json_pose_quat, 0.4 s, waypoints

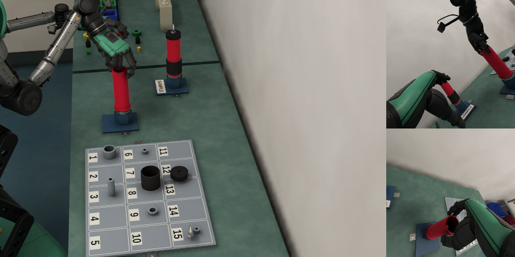R 456 -215 187, 0 0 -100, 34 -94 0, 52, tips 15 13 124, 24 79 125, 6 81 125, -10 42 57, -22 40 52. L 571 -13 156, 26 -66 -70, -26 65 -71, 96, tips 15 12 123, 21 -106 124, 4 -106 125, -12 -107 122, -28 -104 102. Base. Camera -525 -1660 1184, 54 61 -58, 75 -67 0
{"right": {"position": [0.456, -0.215, 0.187], "rotation": [0.002, 0.985, 0.173, -0.001], "gripper": 0.052, "thumb": [0.015, 0.013, 0.124], "index": [0.024, 0.079, 0.125], "middle": [0.006, 0.081, 0.125], "ring": [-0.010, 0.042, 0.057], "little": [-0.022, 0.040, 0.052]}, "left": {"position": [0.571, -0.013, 0.156], "rotation": [0.073, -0.175, 0.906, -0.379], "gripper": 0.096, "thumb": [0.015, 0.012, 0.123], "index": [0.021, -0.106, 0.124], "middle": [0.004, -0.106, 0.125], "ring": [-0.012, -0.107, 0.122], "little": [-0.028, -0.104, 0.102]}, "base": [0.000, 0.000, 0.000]}

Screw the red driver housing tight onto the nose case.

{"right": {"position": [0.454, -0.214, 0.187], "rotation": [-0.001, 0.854, 0.521, -0.002], "gripper": 0.053, "index": [0.024, 0.081, 0.125], "ring": [-0.010, 0.040, 0.064], "little": [-0.021, 0.039, 0.057]}, "left": {"position": [0.570, -0.013, 0.157]}}
